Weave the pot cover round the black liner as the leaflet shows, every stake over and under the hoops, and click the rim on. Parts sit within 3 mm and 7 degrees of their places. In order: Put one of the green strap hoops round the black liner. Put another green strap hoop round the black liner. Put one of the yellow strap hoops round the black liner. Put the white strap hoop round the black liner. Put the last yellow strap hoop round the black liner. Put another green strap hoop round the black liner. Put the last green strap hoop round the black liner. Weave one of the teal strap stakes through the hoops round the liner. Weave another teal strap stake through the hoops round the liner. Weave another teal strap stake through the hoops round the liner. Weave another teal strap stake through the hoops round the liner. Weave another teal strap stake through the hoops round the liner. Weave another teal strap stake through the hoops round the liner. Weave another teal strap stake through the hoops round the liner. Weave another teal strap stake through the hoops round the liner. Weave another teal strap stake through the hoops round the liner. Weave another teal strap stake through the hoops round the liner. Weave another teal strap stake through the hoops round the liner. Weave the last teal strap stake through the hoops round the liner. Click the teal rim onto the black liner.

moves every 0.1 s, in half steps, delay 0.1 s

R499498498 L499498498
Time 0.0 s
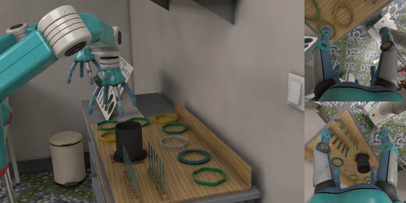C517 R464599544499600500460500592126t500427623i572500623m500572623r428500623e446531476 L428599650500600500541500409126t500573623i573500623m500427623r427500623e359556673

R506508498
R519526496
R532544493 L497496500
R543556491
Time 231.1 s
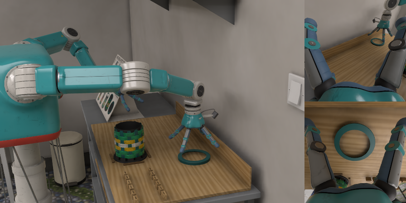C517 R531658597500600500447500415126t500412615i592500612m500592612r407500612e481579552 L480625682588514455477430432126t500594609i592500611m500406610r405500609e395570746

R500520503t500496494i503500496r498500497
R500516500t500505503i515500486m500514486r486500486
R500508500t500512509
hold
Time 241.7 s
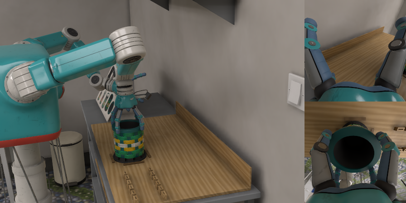C517 R470638608501600501447501415121t500428623i565500624m500563624r432500623e477550544 L480625682588514455477430432126t500594609i592500611m500406610r405500609e395570746

Rt500497500i503500501m500503501r496500501
R499498498t500495498i507500499m500509499r494500499
Rt500497498i507500498m500509498r496500499
Rt500500499
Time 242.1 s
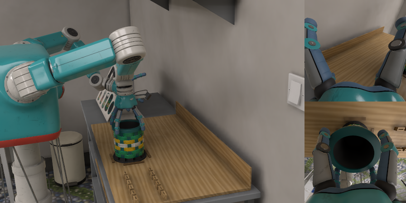C517 R470638608501600501447501415126t500424622i571500624m500570624r426500623e477550544 L480625682588514455477430432126t500594609i592500611m500406610r405500609e395570746

hold
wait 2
R499494498
R497480500
R497464500
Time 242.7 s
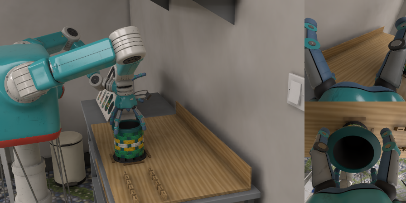C517 R470638608501600501447501415126t500425622i575500622m500574622r425500622e477550544 L480625682588514455477430432126t500594609i592500611m500406610r405500609e395570746

R497446500e487464492
R499434498e484460489
R499432498
R499436498
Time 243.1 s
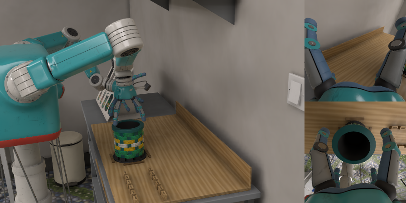C517 R469625608501600501447501415126t500425622i575500622m500574622r425500622e474542541 L480625682588514455477430432126t500594609i592500611m500406610r405500609e395570746

R498448501
R498462501
R499478498
R499492498
